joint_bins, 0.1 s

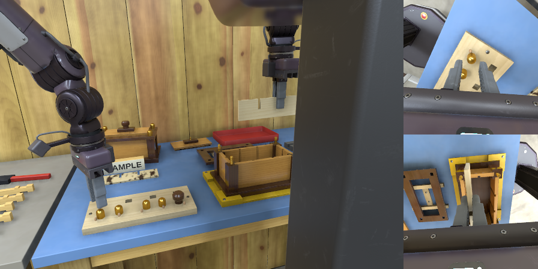R joints 95 30 -111 115 -72 -4 73, 384 -89 219, 0 0 -100, -98 -19 0, 5. L joints 67 91 -125 120 -36 -24 53, 210 374 64, 0 -1 -100, 80 61 0, 27. Torso joints 935. Base. Camera -297 173 351, 95 -6 -29, -8 -100 -4

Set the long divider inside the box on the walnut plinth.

122 119 125 126 132 121 135 0 128 127 128 128 129 128 128 63 129 128 128 128
